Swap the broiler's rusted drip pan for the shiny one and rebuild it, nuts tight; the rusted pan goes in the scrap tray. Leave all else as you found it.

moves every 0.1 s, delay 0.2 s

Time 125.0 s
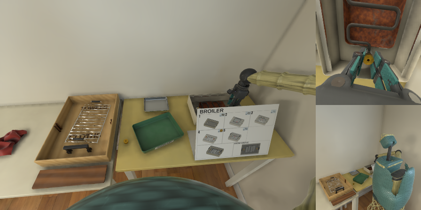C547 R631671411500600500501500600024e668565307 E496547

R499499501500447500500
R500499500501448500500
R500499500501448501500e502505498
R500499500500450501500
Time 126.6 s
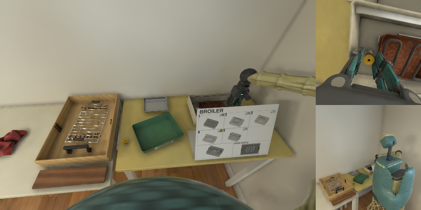C547 R631671412500600500401500512034e668567307 E496547

R499499499499553499500
R499499500500552500500
R499499500500552500500
R499499499500552500500
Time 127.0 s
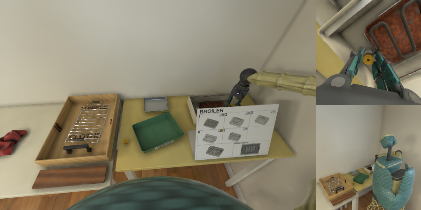C547 R631671412500600500436500577033e668566307 E496547

R499499500500552500500
R499500500500552500500e500500500
R499499500500552499500
R500499499500553499500
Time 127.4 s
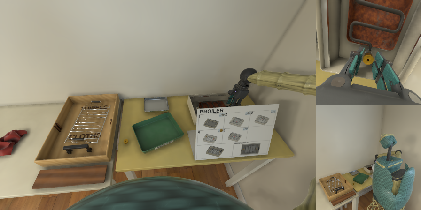C547 R631671412500600500509500600034e667565307 E496547

R499499500500552500500
R499499500500552500500
R499499500500552500500e500500500
R499500499500552500500
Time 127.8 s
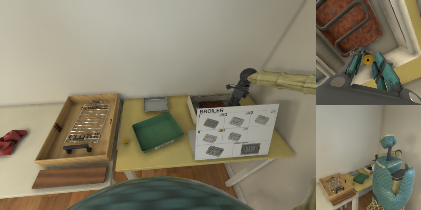C547 R631671412500600500577500564033e667564308 E496547

R500500499499552500500
R500499500499552500500
R499499500500553499500
R499499499500552499500
